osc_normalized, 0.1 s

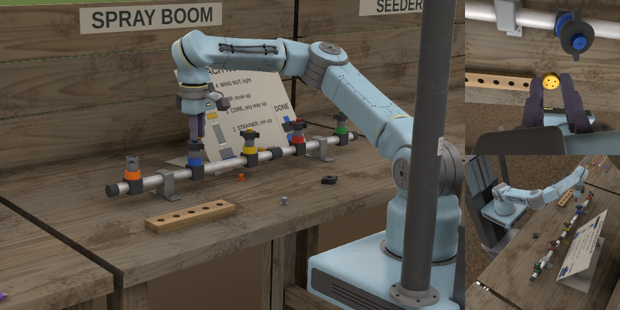R 553 220 974, -1 -2 -100, 35 -93 1, 19. Base. Camera -745 1193 1375, 74 -62 -27, -64 -77 1

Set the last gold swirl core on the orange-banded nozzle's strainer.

[0.038, 0.142, 0.020, 0.000, 0.000, 0.000, 0.71, 0.000, 0.000, 0.000]
